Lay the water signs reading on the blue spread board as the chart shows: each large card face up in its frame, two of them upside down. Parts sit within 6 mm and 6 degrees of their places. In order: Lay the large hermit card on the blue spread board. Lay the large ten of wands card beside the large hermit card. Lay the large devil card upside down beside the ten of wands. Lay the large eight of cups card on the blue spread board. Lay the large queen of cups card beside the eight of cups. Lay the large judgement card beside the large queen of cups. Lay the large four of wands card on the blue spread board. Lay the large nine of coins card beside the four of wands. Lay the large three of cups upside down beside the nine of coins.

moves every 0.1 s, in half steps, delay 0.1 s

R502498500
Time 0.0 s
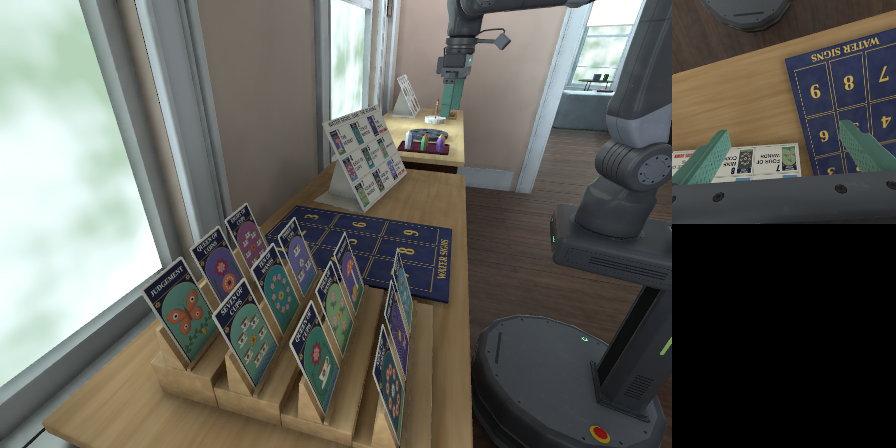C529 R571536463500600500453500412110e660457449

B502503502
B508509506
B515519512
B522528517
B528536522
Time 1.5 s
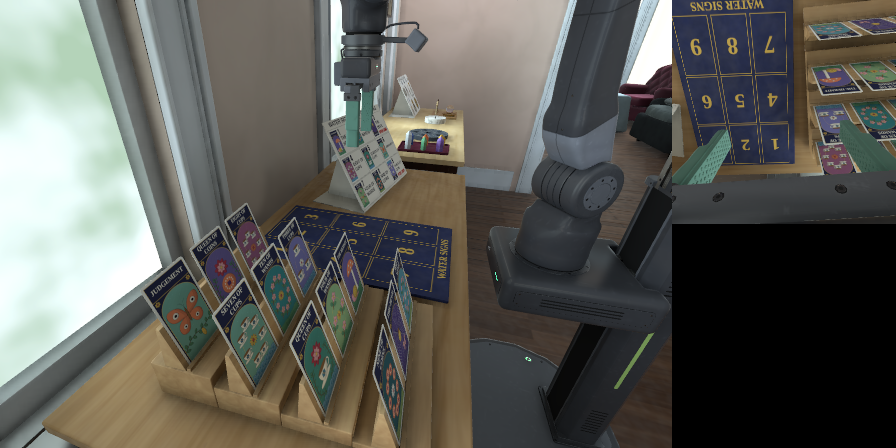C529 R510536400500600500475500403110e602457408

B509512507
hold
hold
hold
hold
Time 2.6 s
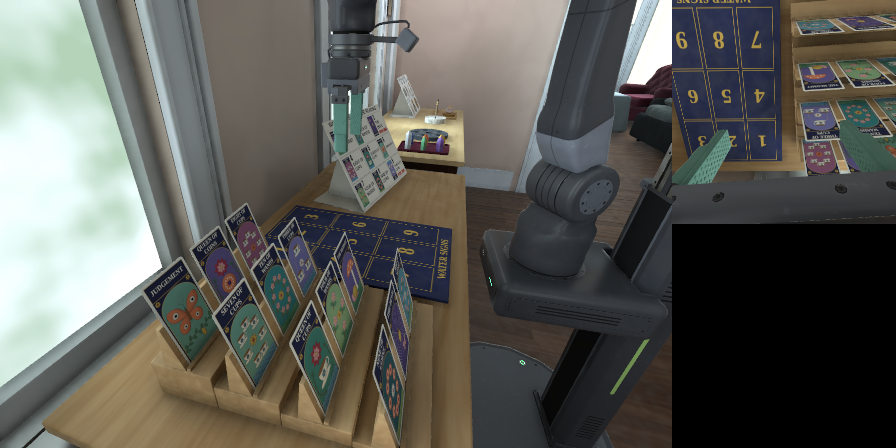C529 R506536394500600500476500403110e596457402

R502538502e500540500
R502548500e498542500
R502550500e498542500
R502544500e498542500
R502542502e500542500
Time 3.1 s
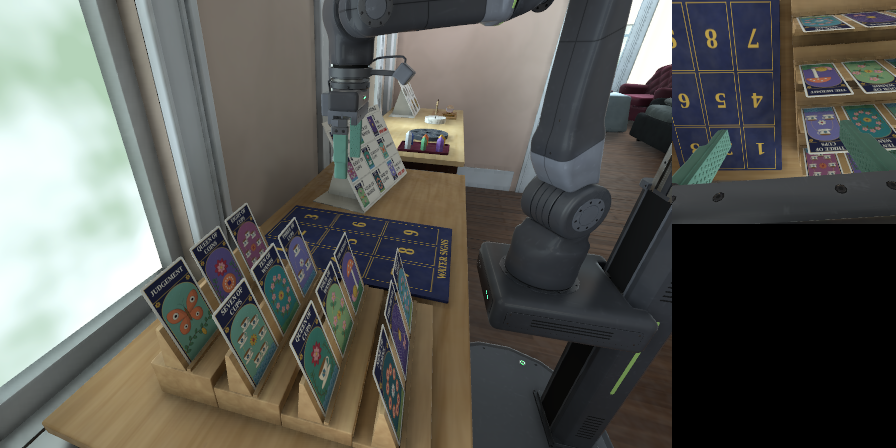C529 R506548394500600500476500403110e596467402

R502540502e500542500
R502538500e500542500
R502538500e500542500
R502540500e500542500
R502542502e500542500
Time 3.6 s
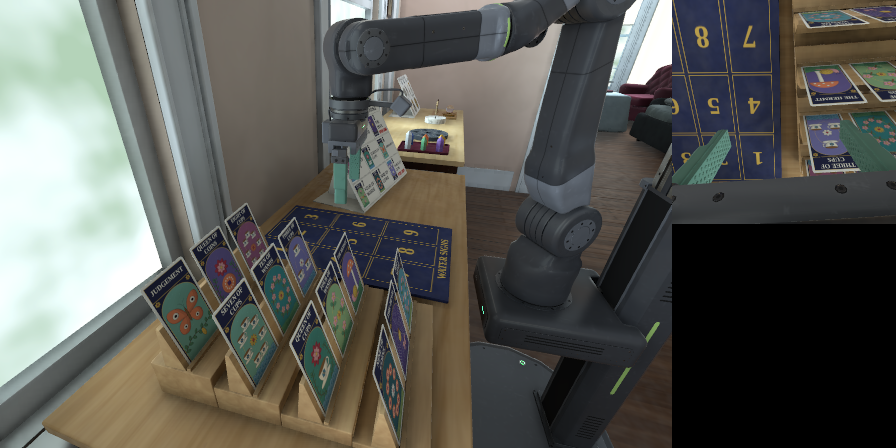C529 R506560394500600500476500403110e596478402

R502538502e500542500
R500528500e502542500
R500514500e502526500
hold
hold
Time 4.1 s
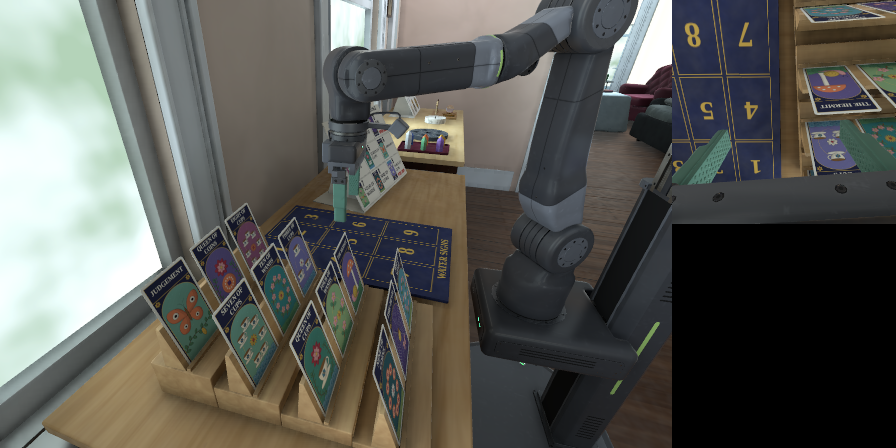C529 R506567394500600500476500403110e596489402

hold
hold
R502498500500500502477
R505492492502500506500
R505484484503500514500
R506488476506500525500
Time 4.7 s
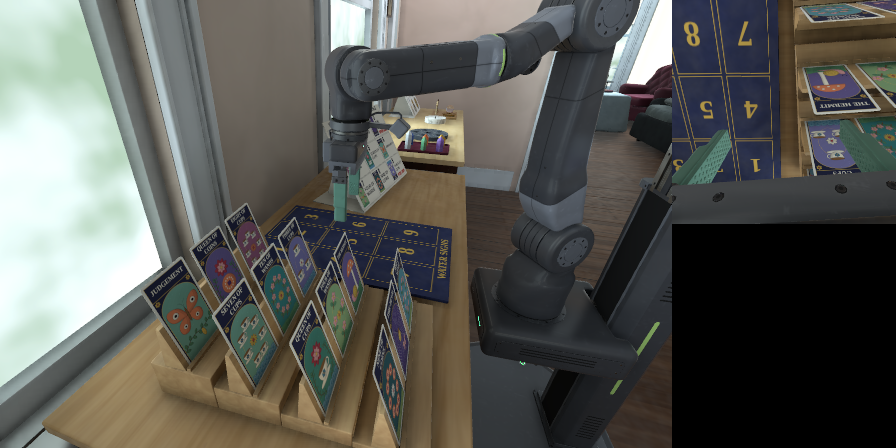C529 R506567394498600500476500403105e597488402

R506496474508500533500
R508502473509500535500
R508504473509502535500
R506506472509502537500
R506506472509500537500
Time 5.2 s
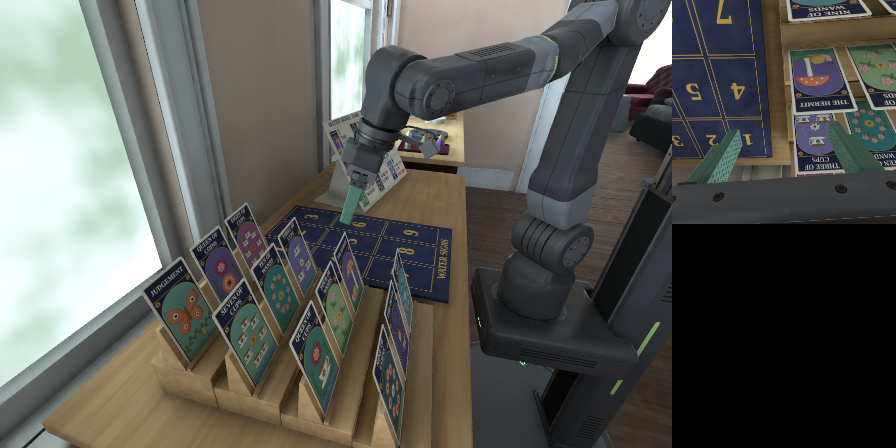C529 R507566386471595508476501403087e611486404

R506508472507500537500
R506508474507500537500
R506510476509500535500
R506510476509500535500
R504510478507500537500
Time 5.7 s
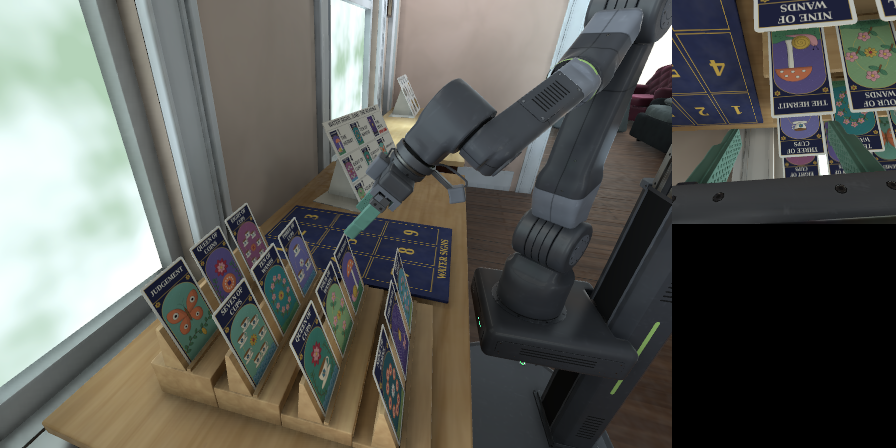C529 R509568379441579517475501403087e618485407

R504510480507500537500
R503512482508500533500
R501514484506500529500
R501510492503500516500
hold
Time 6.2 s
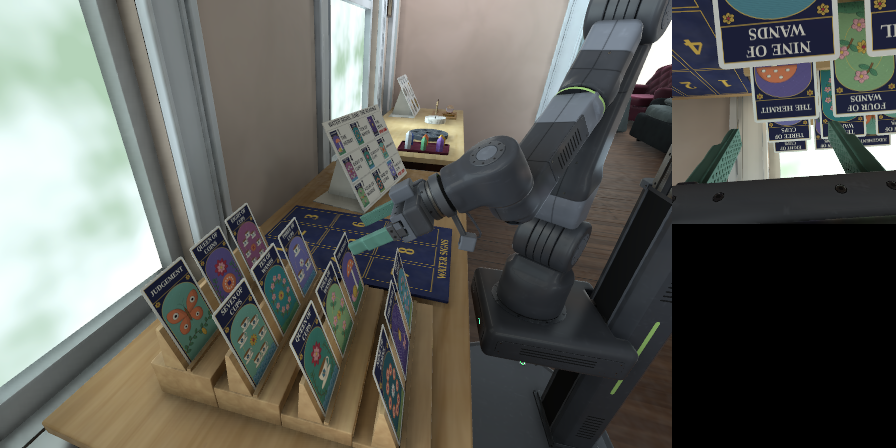C529 R510571373420555522474501403087e615485404

R500498502
hold
hold
hold
R500498502
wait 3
R490512505500500502500
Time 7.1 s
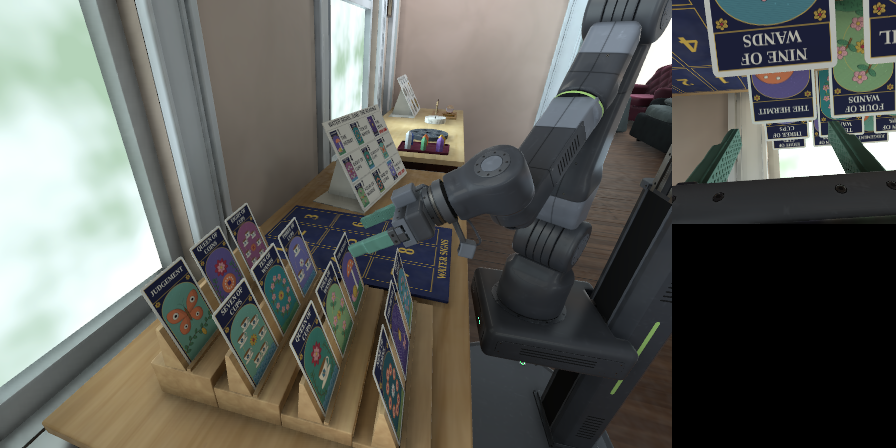C529 R510572373419554522474500403087e614486404

R477526508
R471534508
R473532508
R481524507
R488516505
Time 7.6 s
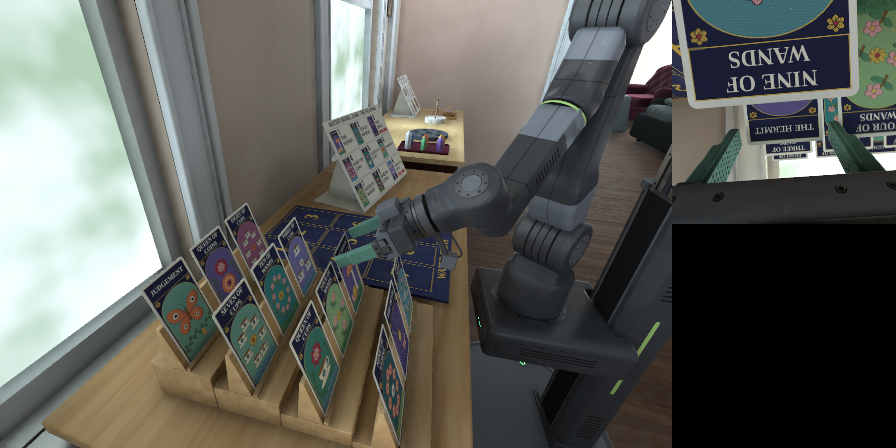C529 R504579375418553522474500404087e607486400

R494508504
hold
hold
R502498500500500500497
hold
hold
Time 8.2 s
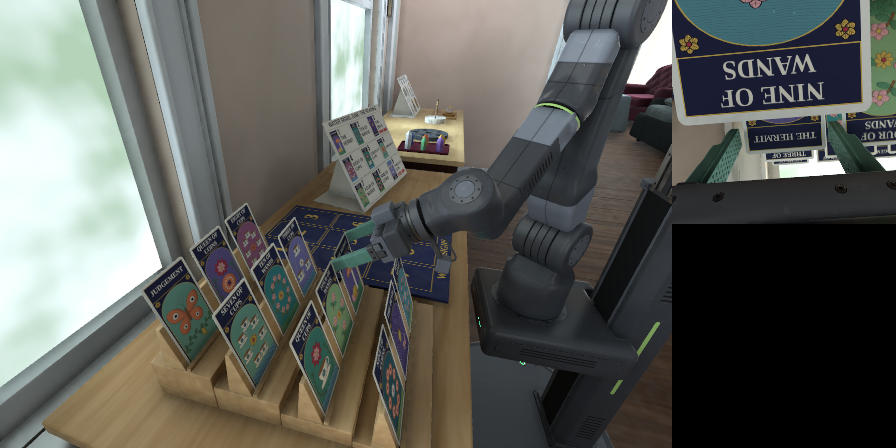C529 R503580375418553522474500403087e605487399

R500500502
R500500502500500500497
hold
R500500500500500500497
hold
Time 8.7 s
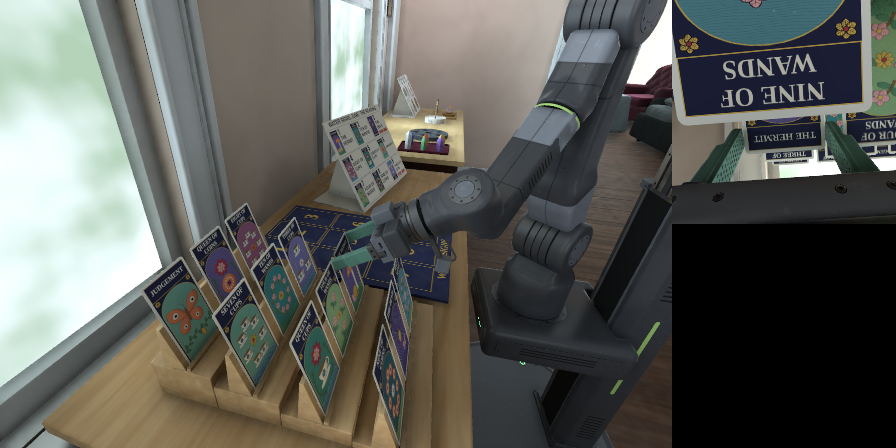C529 R502580375418553522474500403080e605487399

R502500502500500500497
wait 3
R498480502
R496458506
R495436514498500498500
R490424525498500496500
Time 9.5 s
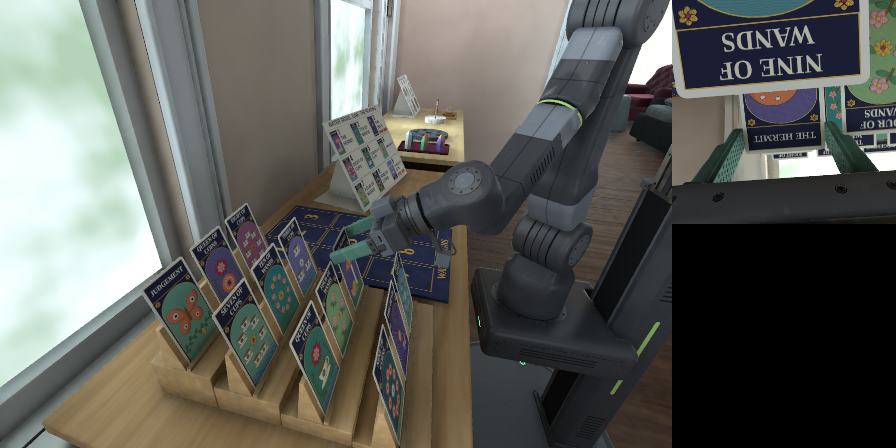C529 R502576376418553522474500403080e608486400

R483426545497500488500
R477440558494502479500
R471464566492504471500
R467488570490504467500
R460510573490502467500
